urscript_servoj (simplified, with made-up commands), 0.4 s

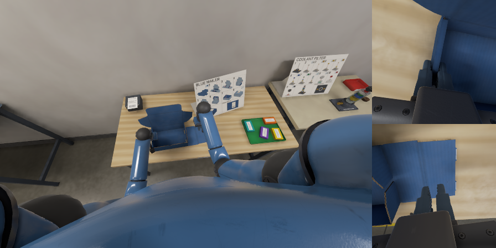R joints -5 8 100 -1 -108 1, 475 -183 101, -1 -2 -100, 7 -100 2, 12. L joints -11 -5 106 -4 -82 10, 473 156 65, 32 1 -95, 0 -100 -1, 12. Torso joints 752. Base. Head -10 60. Camera 94 -13 861, 49 -9 -87, -18 -98 0
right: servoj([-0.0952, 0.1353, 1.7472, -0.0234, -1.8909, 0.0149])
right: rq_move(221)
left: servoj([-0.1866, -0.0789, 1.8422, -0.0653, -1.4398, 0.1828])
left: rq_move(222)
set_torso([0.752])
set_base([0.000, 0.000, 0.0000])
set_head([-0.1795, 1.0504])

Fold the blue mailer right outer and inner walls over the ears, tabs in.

right: servoj([-0.0115, 0.1355, 1.7406, -0.0391, -1.8774, -0.0974])
left: servoj([-0.1858, -0.0786, 1.8295, -0.0641, -1.4288, 0.1833])
left: rq_move(255)
set_head([-0.1776, 1.0503])
